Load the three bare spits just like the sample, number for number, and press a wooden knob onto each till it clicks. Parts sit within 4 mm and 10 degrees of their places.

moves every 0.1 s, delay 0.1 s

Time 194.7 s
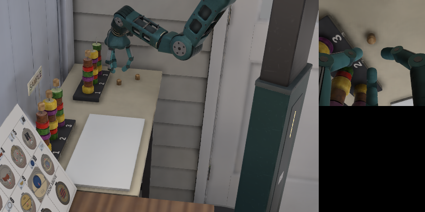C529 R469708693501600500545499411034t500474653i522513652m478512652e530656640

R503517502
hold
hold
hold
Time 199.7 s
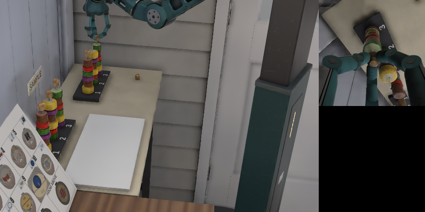C529 R446676707500600500545500411012t500488650i514508651m487508651e507634655

R500511500
R501514500
hold
hold
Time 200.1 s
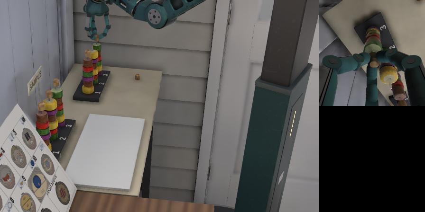C529 R445677707499600501545501411012t500489650i514508651m487508651e507634655

R501512499499500499500
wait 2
R501507499
R501503499
R501500499
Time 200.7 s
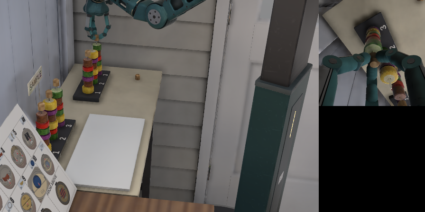C529 R445677707500600500545501411012t500489650i514508651m486508651e507634655

R501498499
R501498499
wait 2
Rt500518489i475486483m525486483
Rt500501500i499500500m501500500
Rt500499500i501500500m499500500
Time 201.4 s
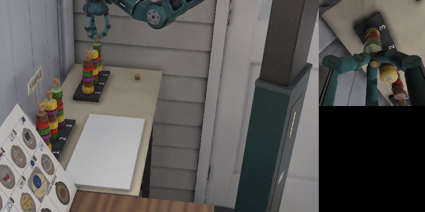C529 R445677707500600500545500411013t500488650i514508652m486508651e507634655

R501497499t500499500i501500500
R502488499t500499499i501500499m499500499
R505480499t500499499i501501499m499501499
R517486500t500492500i505503500m494503500
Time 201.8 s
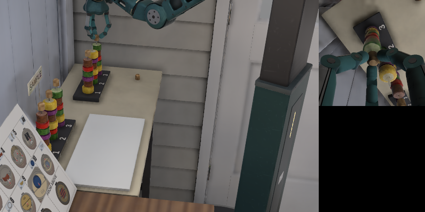C529 R446673707500600500545500411017t500486650i516509651m484509651e507634655

R532501501500501500500t500491502i506503501
R542517502500502500500t500492502m495503501
R545527502500503500500
R544535502499503500500t500497501
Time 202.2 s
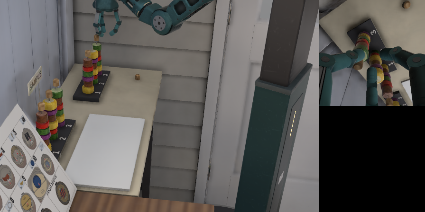C529 R459675707500600501543501410031t500477652i521512652m479512652e518644653

R541539501499503500500
R537543501500503499500
R535546501500503499500
R531547502500503500500
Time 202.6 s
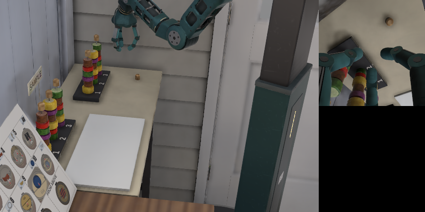C529 R476692708500600500539500408034t500474653i521512652m478513652e531653648

R528546502
R521538501501502500500
R514528500
R506515500
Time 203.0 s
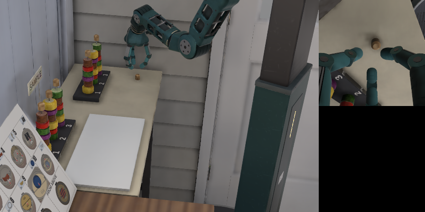C529 R487709709500600500536500407034t500474653i521512652m478513652e538657644

hold
R500500501500500500500
hold
R500501500t500503500i498499501m501499501
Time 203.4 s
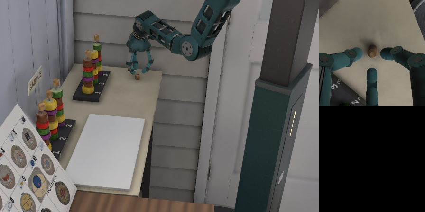C529 R488712709500600500536500407034t500474653i521512652m478513652e538657644

R500507499t500505500i496498501m503498501
R501513499t500505500i496498500m504498500
R501515500t500505500i494497500m505497500
R500512500t500505500i494497500m505497500
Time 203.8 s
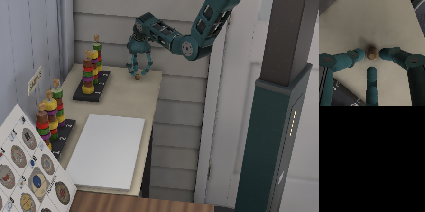C529 R488716709500600500536500407026t500479653i518511653m481511653e538657643

R500506500t500505500i495497500m505497500
Rt500505500i494497500m505497500
R500500500t500501500i497498499m502499499
Rt500504497i493496496m506496496
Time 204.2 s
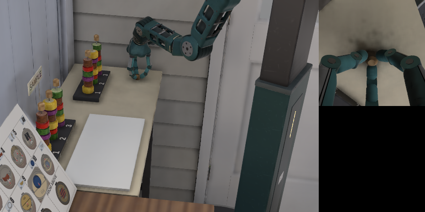C529 R488718709500600500536500407017t500484653i514508654m485509654e538657643

Rt500506496i492495494m508495495
Rt500506497i492496495
R500498500i493496496m507496497
R500489500
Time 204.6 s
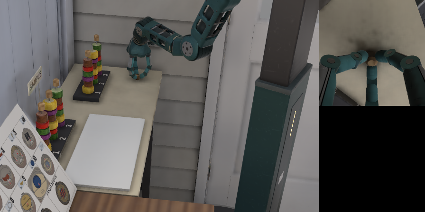C529 R488718709500600500536500407015t500484652i513508652m485508652e538657643

R500478500
R497465498
R493456496
R484453493
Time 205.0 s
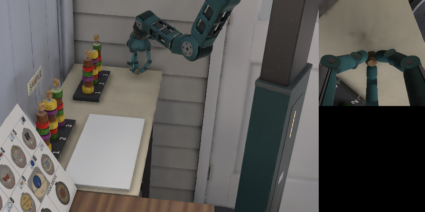C529 R487707708500600500536500407015t500484652i513508652m485509652e538657644

R477456489
R471460486
R467464484
R464467482500499500500
